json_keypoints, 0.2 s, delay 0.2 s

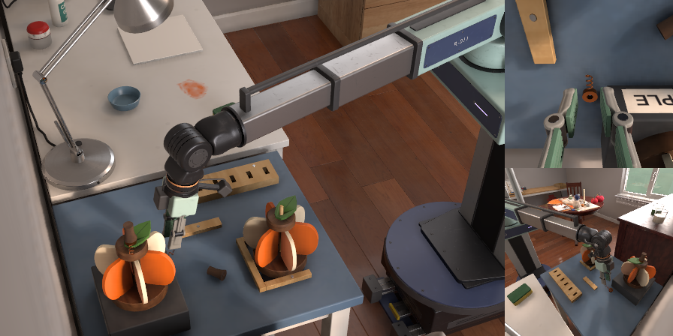R 920 222 57, 21 0 -98, -4 100 0, 24. Base. Camera 1128 1289 1217, -25 -70 -67, -94 34 -1
{"arm": {"points": [894.5, 221.2, 174.2, 920.9, 199.7, 57.0, 919.2, 243.8, 56.9]}, "base": [0.0, 0.0, 0.000]}

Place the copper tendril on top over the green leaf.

{"arm": {"points": [897.4, 221.3, 136.8, 923.7, 199.8, 19.6, 922.1, 243.9, 19.5]}, "base": [-0.1, 0.0, 0.000]}
